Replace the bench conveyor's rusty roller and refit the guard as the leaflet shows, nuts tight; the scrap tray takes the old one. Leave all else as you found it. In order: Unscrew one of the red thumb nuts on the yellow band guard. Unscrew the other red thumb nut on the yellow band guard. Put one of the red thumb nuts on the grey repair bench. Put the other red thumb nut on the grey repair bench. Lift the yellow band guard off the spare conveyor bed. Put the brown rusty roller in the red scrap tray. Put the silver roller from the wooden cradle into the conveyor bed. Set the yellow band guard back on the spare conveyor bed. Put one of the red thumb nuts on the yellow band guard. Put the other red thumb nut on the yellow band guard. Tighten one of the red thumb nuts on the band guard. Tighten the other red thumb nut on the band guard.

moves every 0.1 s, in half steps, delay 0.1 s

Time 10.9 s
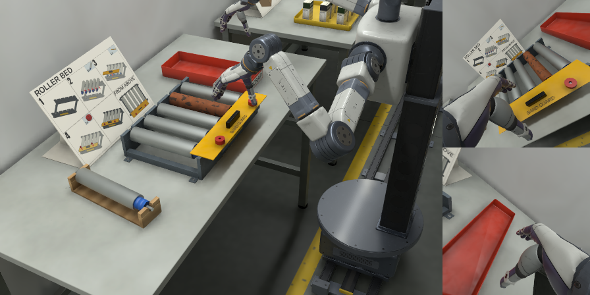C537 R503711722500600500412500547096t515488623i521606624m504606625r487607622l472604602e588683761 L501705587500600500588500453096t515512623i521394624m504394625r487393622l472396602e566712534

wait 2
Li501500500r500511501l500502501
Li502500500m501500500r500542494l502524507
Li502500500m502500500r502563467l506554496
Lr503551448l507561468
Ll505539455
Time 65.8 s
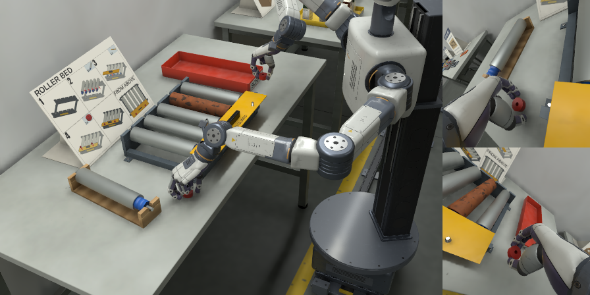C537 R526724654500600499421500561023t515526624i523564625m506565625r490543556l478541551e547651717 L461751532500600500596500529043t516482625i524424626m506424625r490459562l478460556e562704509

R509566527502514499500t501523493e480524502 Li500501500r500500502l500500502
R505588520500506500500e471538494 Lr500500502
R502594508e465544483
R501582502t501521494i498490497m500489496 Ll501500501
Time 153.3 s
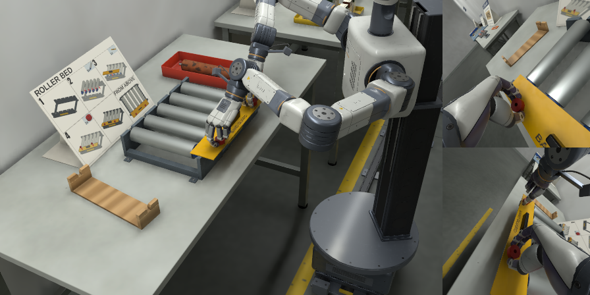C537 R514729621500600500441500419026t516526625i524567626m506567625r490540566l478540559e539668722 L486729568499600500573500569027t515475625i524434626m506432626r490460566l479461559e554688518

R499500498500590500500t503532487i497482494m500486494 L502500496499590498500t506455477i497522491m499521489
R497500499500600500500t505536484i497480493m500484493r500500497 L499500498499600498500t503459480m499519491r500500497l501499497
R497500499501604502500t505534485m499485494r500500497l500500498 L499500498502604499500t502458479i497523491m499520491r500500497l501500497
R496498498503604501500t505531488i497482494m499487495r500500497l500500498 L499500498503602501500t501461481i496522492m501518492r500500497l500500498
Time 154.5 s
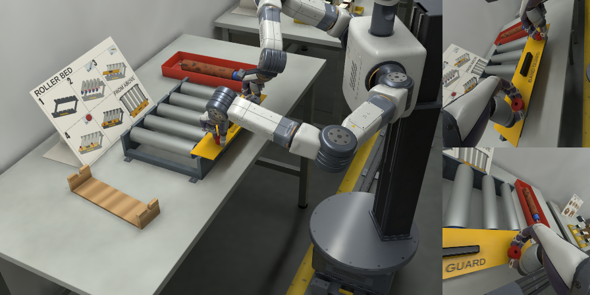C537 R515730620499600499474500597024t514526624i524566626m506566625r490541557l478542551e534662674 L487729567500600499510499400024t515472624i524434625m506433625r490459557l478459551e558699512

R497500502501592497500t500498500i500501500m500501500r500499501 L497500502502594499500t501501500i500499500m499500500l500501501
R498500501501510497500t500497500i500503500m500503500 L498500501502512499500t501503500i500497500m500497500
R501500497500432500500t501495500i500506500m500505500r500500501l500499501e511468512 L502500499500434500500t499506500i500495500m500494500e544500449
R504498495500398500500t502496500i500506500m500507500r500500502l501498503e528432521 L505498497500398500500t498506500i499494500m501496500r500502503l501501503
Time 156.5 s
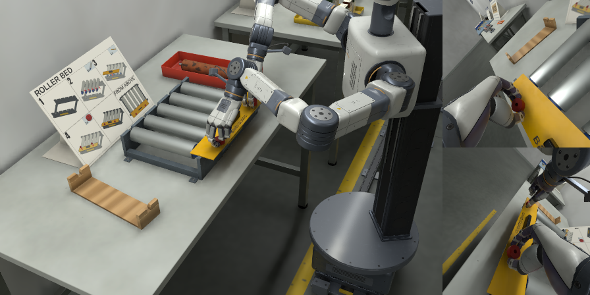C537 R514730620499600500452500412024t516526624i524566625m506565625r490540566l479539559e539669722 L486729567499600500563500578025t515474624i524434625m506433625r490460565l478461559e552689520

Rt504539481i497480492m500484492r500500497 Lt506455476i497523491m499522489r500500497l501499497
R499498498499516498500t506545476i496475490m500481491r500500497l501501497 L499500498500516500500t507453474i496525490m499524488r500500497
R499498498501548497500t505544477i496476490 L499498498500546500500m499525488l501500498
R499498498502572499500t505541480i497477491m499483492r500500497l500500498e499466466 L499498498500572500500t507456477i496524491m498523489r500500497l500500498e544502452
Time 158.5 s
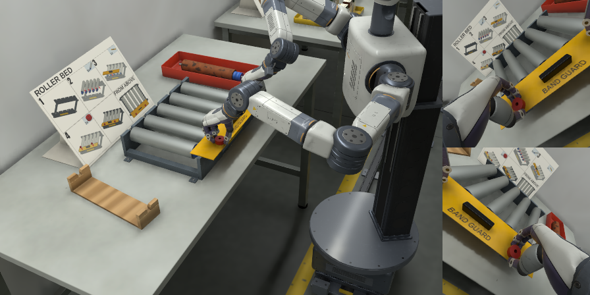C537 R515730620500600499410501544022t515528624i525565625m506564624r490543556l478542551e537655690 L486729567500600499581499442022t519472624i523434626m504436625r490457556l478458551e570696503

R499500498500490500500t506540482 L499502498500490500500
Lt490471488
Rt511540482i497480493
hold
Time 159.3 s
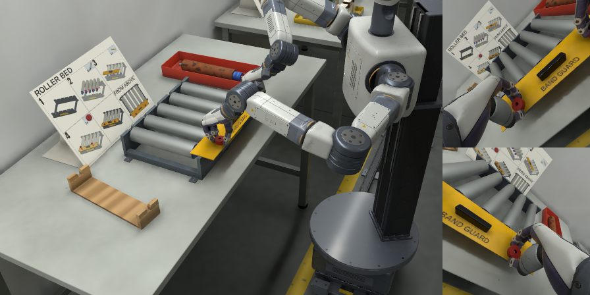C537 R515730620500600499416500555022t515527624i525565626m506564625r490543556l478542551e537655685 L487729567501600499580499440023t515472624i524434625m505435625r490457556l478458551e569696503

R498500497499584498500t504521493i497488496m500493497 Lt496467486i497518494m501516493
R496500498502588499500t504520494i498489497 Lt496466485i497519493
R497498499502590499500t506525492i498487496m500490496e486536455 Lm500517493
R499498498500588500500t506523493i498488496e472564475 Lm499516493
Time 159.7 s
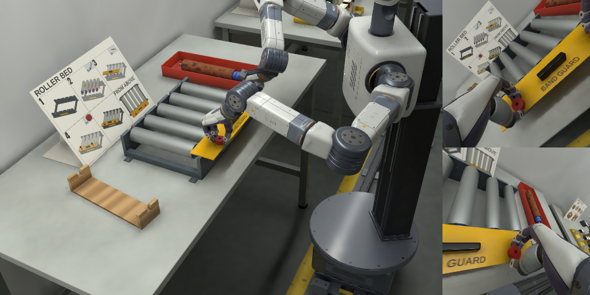C537 R514730620500600500457500590023t512527624i524565626m506565625r490543556l478542551e536657676 L487729567501600499580499440023t515472624i524434625m507435625r490457556l478458551e569696503

R497498499500590500500t504509498i499496499m500496499
R497498499500584500500t503499500i499501500m499500500
R501500497500480500500t505497500i499504500m499502500 L499500498500500500500
R500502500t504495500i499506500m500504499
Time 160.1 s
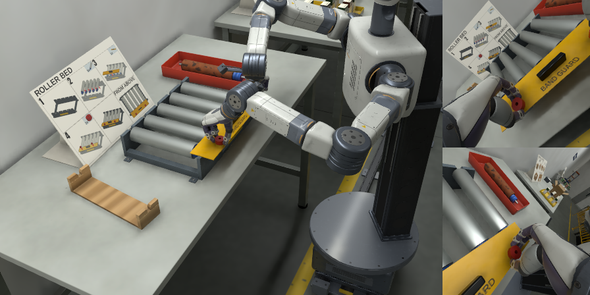C537 R514730620500600500498500600027t512525624i524567626m505568626r490543555l478542551e533666672 L487730567501600499580499440022t515472624i524434625m505435625r490457556l478458551e569696503

Rt502493500i500507499m501506499r500499502l500498502
Rt502496501i500505500m501505500r500498506l500498505
R499502498500502500500t502499500i500502500m501502500r500498504l500499504 L499500498
R500500500500492500500t501501500r500499507l500500503
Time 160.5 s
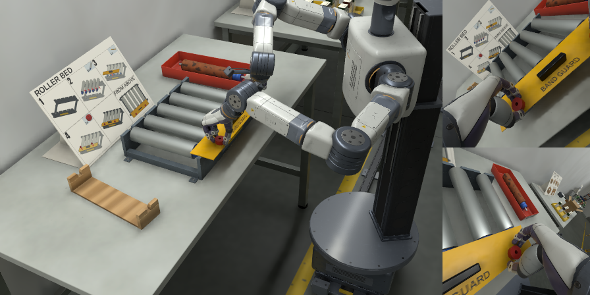C537 R514730620500600499488500599038t515520624i524573625m506573625r490541560l478540555e533665673 L487729567501600499580499440022t515472624i524434625m505435625r490457556l478458551e569696503

R500500500500456500500i500499500m500499500r500499505e516464507 Lt496465484m501517492
R499498498500422500500r500499505l500500502e533428513
R500496500502408499500r500500502e530438531
R501498502502404499500r500500501
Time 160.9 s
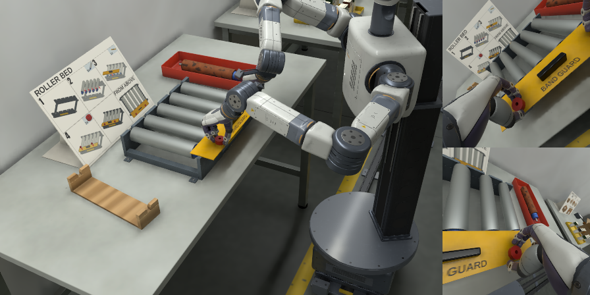C537 R514729620500600500444500583037t515521624i524572625m506572625r490540566l478540557e537655676 L487729567501600499580499440023t515472624i524434625m507434625r490457556l478458551e569696503

R500500500500402500500l501500502e498498573
R500500500498404501500
R500500500500404500500
R500500500500404500500l500499501
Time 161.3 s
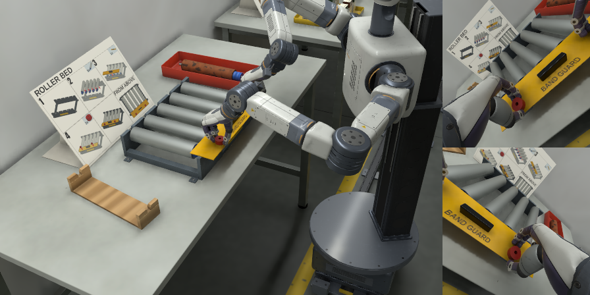C537 R514730620500600500406500534037t515521624i524572625m506572625r490540566l479540559e537655688 L487729567501600499580499441023t515472624i524434625m507434625r490457556l478458551e569696503

R500500500500404500500
R500500500499402498500
R500500500499404498500e509536592
R498500501497406499500t500506500i500495500m500493500
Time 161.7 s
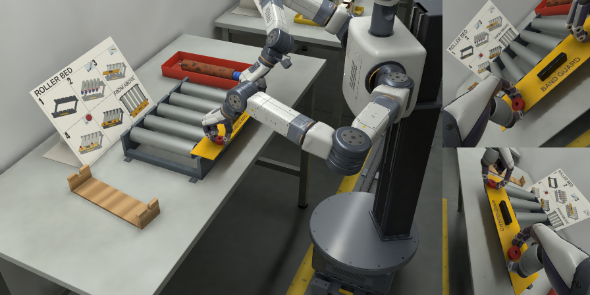C537 R514729620500600501411501454037t515521624i524572625m506572625r490540566l478539560e538662713 L487729567501600499580499441023t515472624i524434625m507434625r490457556l478458551e569696503

R498500501497412499500t500510500m500490500
R498500501497418499500t500506500i500495500m500495500
R497500499497444499500t500498500i500495500m500501500
R497500499499476498500t500503499i500499499m500498499
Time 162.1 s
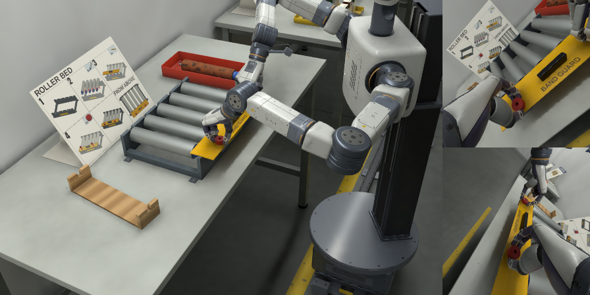C537 R514729620500600500447500415027t516525625i524568625m506566626r490540566l478539560e539669722 L487729567501600499580499441023t515472624i524434625m507434625r490457556l478458551e569696503

R499500498500494500500t501524493i498490497m500488496r500500498l501501498
Rt503537486i498485495m499482493r500500497
R500500500500502500500t503536485l501500497
R499500498500526500500t504541481i498482494m499481491r500500497l500500498
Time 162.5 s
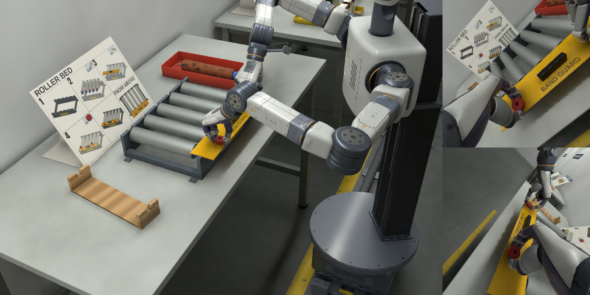C537 R514729620500600500451500413023t516527624i524565625m505564625r490540563l479540557e539671723 L487729567501600499580499441023t515472624i524434625m507434625r490457556l478458551e569696503

R499502498502558499500t505544477i497479492m500479489r500500497l500500498
R499500498500578500500t507547474i496478491m500477488r500500497l500500498
R497500499500590500500t509544478i496481493m498477489r500500497l501501498
R496500500500598500500t513539482i496485494m499479490l501501498
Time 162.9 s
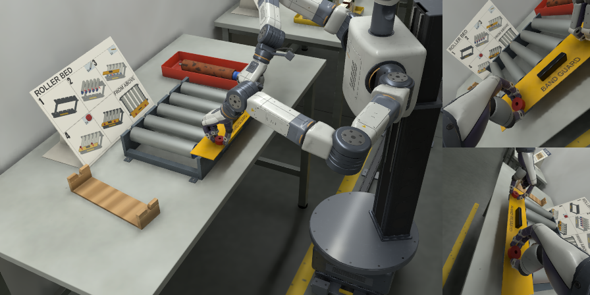C537 R515729620500600500415500447018t506530623i526563624m499562624r490540560l479540555e538664715 L487729567501600499580499441023t515472624i524434625m507434625r490457556l478458551e569696503

R497500499500466500500t516536484m506484492r500501497l500501498 L500500500500500500500
Rt518536484l500500498
R502498499497446502500l500500498 L498500501
R503500494t510536483i495480493m502485493r499501499l500501498 Lt497464484m499517493
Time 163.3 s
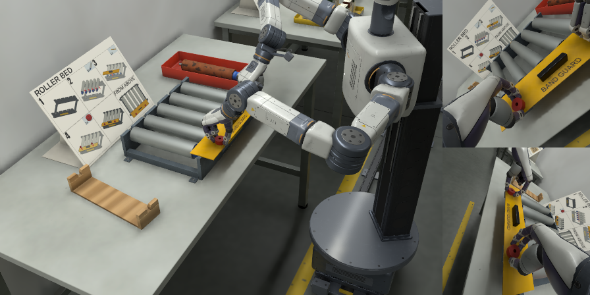C537 R514729621501600499423500437020t515529624i526567625m504562624r491541558l479540552e538665718 L486729567501600498581498442023t514473624i524435625m507435624r490457556l478458551e569696503

hold
Rt504520494i498489497m501493497l500501500 Lt497481494i499509497m500508497
R506498490t499500500i502500500m498500500r501499500l500499501 L500498500t500501500i500501500m501500500
R506496490t499498500i501502500m498502500 L501496497t500502500i500498500m500498500
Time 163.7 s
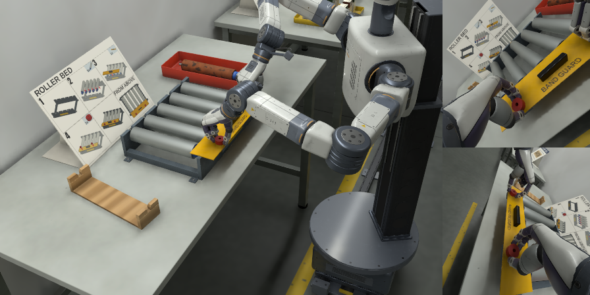C537 R514729621500600500423500436022t515527624i525567625m505562624r490541557l478541551e538666719 L486729567501600499581499441024t515474624i524435625m507435625r490457556l478458551e569696503

Rt500497500i501504500m499504500 Lt499504500i500496500m500496500
R506486494t501490499i500511500m500511500r500499502l500500502 L502486499t499510500i499490500m500489500r500501502l500501501
R503472498t502480499i499518500m501522500r499499504l501499504 L500472500t500518500i500479500m500479500r501503503l501502505
R503454498t501483500i498512500m502520500l500499503 L503454498t500513500i499484500m500485500r500501505l500501503
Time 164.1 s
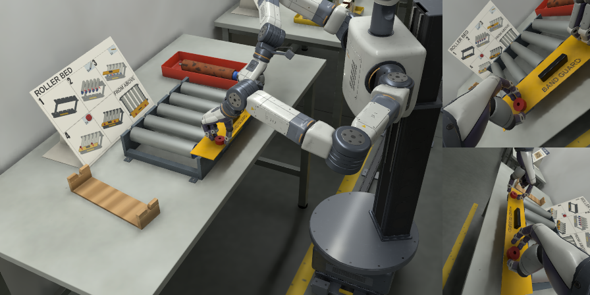C537 R515727620500600500424500435038t515520624i526575625m503570624r491540558l478540553e539666719 L486727567500600499581499441039t514481624i524427625m507427625r490458557l478459552e569696503

R507438496t500492500m502511500r499501505l501499505e517466497 L509438495i500492500m500493500r500501503l501501506
R516430491m502501500r500501504 L517428493t500501500r500499505
R526428485t500502500l500500503 L527430487i500501500r500501505
R529440486r500500502l500500502 L528440484i500501500r500501505
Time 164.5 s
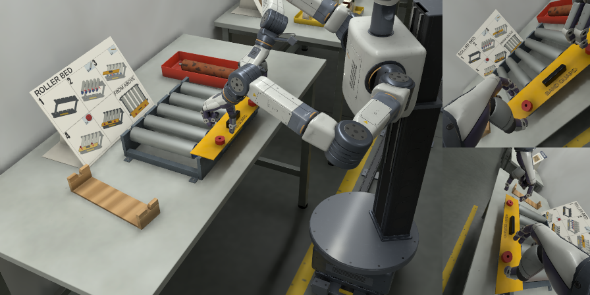C537 R518712618500600499424500435061t515508624i524584625m506585625r490540564l479539558e543658718 L490712565500600499580499441061t515491624i524415625m507415625r490459563l479460558e570690503

R523456487r500500502 L523456487r500500502l500501501
R512474493 L512474493r500500501
R503490498 L503490498
hold
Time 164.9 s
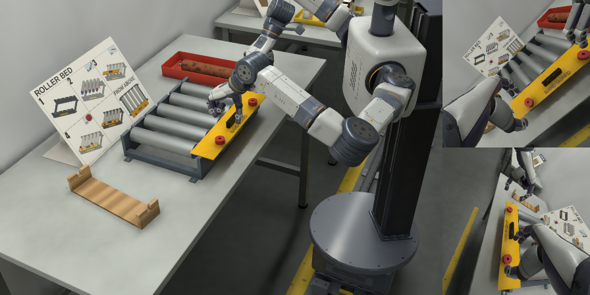C537 R521705616500600500424500435060t515509624i524584625m506584625r490540566l479539560e544654716 L493705563500600499580499441061t515491624i524416625m507415625r490460566l478461559e571689503

hold
hold
hold
hold
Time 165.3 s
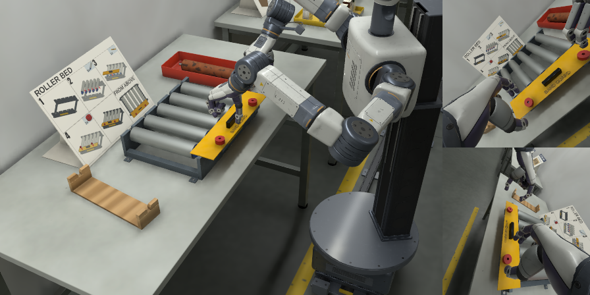C537 R521705616500600500424500435060t515509624i524584625m506584625r490540566l479539560e544654716 L493706563501600499580499441061t515491624i524416625m507415625r490460566l478461559e571689503

hold
L500500500
hold
hold
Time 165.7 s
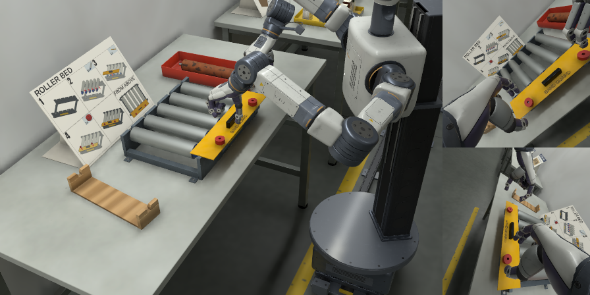C537 R521706616500600500424500435060t515509624i524584625m506584625r490540566l479539560e544654716 L493706563501600499580499441061t515491624i524416625m507415625r490460566l478461559e571689503

done
